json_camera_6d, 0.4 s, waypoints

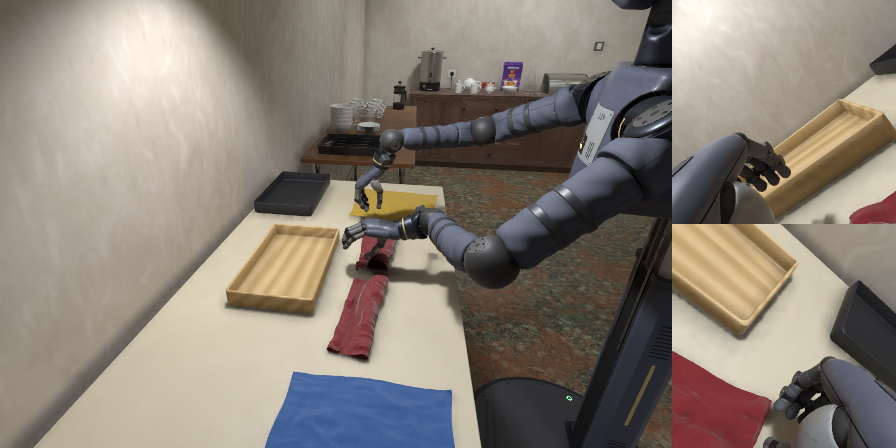R 119 -58 1301, 26 89 38, -95 15 28, 25, tips 15 27 124, 21 67 125, 4 67 125, -12 67 122, -28 69 109. L 60 68 1098, -54 70 46, 82 56 10, 51, tips 15 -14 124, 21 -79 126, 4 -80 125, -13 -80 121, -28 -82 109. Base. Camera 1409, -1 -90 -44
{"right": {"position": [0.119, -0.058, 1.301], "rotation": [-0.190, 0.433, -0.881, -0.948, 0.154, 0.280], "gripper": 0.025, "thumb": [0.015, 0.027, 0.124], "index": [0.021, 0.067, 0.125], "middle": [0.004, 0.067, 0.125], "ring": [-0.012, 0.067, 0.122], "little": [-0.028, 0.069, 0.109]}, "left": {"position": [0.060, 0.068, 1.098], "rotation": [0.187, -0.432, 0.882, 0.820, 0.564, 0.102], "gripper": 0.051, "thumb": [0.015, -0.014, 0.124], "index": [0.021, -0.079, 0.126], "middle": [0.004, -0.080, 0.125], "ring": [-0.013, -0.080, 0.121], "little": [-0.028, -0.082, 0.109]}, "base": [0.000, 0.000, 0.000]}

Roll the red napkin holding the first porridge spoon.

{"right": {"position": [0.123, -0.048, 1.280], "rotation": [-0.190, 0.433, -0.881, -0.948, 0.154, 0.280], "gripper": 0.067, "thumb": [0.015, 0.006, 0.125], "index": [0.021, 0.088, 0.125], "middle": [0.004, 0.088, 0.125], "ring": [-0.012, 0.087, 0.122], "little": [-0.027, 0.089, 0.109]}, "left": {"position": [0.059, 0.060, 1.065], "rotation": [0.192, -0.434, 0.881, 0.881, 0.471, 0.041], "gripper": 0.062, "thumb": [0.015, -0.008, 0.124], "index": [0.021, -0.085, 0.126], "middle": [0.004, -0.086, 0.125], "ring": [-0.013, -0.086, 0.121], "little": [-0.028, -0.087, 0.109]}, "base": [0.000, 0.000, -0.001]}
